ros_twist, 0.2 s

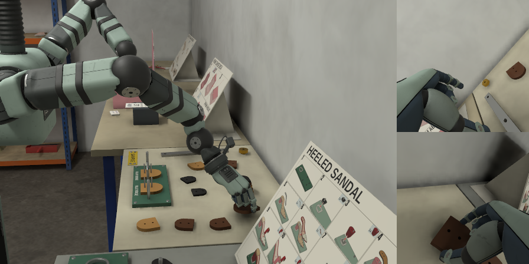R 642 -216 34, 33 14 -93, 45 -89 3, 33, tips 13 7 105, 13 69 105, 5 37 56, -8 34 50. L 512 230 165, 33 1 -94, -94 -1 -33, 49, tips 13 2 104, 13 -81 105, 5 -36 62, -8 -34 55. Base. Camera 392 -1196 553, 12 94 -31, 99 -12 1

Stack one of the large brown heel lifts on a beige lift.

right_twist: {linear: {x: -0.128, y: 0.077, z: 0.034}, angular: {x: 0.00, y: 0.02, z: 1.37}}
right_gripper: {position: 0.019}
right_thumb: {thumb_x: 0.000, thumb_y: 0.000, thumb_z: 0.000}
right_index: {index_x: 0.000, index_y: 0.000, index_z: 0.000}
right_middle: {middle_x: 0.000, middle_y: 0.000, middle_z: -0.008}
right_ring: {ring_x: 0.000, ring_y: 0.000, ring_z: -0.007}
left_twist: {linear: {x: -0.002, y: -0.004, z: 0.002}, angular: {x: 0.00, y: 0.00, z: 0.00}}
left_gripper: {position: 0.049}
left_thumb: {thumb_x: 0.000, thumb_y: 0.000, thumb_z: 0.000}
left_index: {index_x: 0.000, index_y: 0.000, index_z: 0.000}
left_middle: {middle_x: 0.000, middle_y: 0.000, middle_z: 0.000}
left_ring: {ring_x: 0.000, ring_y: 0.000, ring_z: 0.000}
cmd_vel: {linear: {x: 0.000, y: 0.000}, angular: {z: 0.00}}
